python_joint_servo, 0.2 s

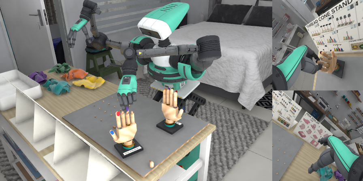R joints 119 63 -50 104 -95 112 -144, 461 -302 1193, 0 -1 -100, 100 0 0, 96, tips 15 -12 123, 21 106 124, 4 106 125, -13 107 122, -28 104 102. L joints 147 40 -122 97 84 -83 82, 597 222 1026, -2 5 -100, -84 -54 -1, 4, tips 16 -33 125, 16 -59 125, 7 -45 63, -10 -43 56, -22 -42 51. Torso joints 162. Base. Camera 1127 875 1512, -60 -67 -44, -72 69 -6
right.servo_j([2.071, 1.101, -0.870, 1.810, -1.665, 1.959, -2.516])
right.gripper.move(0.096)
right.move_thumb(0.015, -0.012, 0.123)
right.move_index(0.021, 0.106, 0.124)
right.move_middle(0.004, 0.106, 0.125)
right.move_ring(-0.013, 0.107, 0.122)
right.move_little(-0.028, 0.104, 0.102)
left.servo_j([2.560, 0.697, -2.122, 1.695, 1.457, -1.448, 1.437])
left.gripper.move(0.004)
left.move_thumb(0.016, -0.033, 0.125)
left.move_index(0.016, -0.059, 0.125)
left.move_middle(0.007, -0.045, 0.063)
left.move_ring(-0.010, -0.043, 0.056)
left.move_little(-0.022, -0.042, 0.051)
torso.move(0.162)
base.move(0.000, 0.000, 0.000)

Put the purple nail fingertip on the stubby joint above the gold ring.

left.servo_j([2.561, 0.697, -2.121, 1.694, 1.457, -1.448, 1.437])
left.gripper.move(0.007)
left.move_thumb(0.015, -0.030, 0.125)
left.move_index(0.016, -0.062, 0.126)
left.move_ring(-0.010, -0.044, 0.055)
left.move_little(-0.021, -0.041, 0.052)
